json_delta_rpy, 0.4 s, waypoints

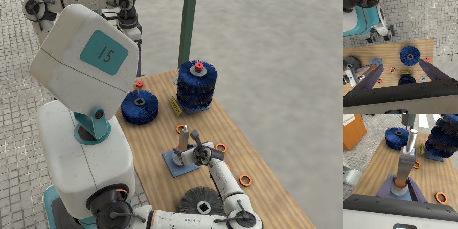R 414 45 101, -1 71 -71, 100 1 0, 51. L 304 319 392, 0 0 -100, 0 100 0, 128. Base. Camera 15 -522 1078, 34 58 -74, 89 -45 6

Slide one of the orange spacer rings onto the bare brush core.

{"right": {"position": {"x": 0.0, "y": -0.5, "z": -46.5}, "rotation": {"roll": -0.1, "pitch": -0.1, "yaw": -0.6}, "grip": 0.56}, "left": {"position": {"x": 0.0, "y": 0.0, "z": -0.1}}, "base": {"forward": -0.2, "left": -0.1, "turn_left": 0.0}}
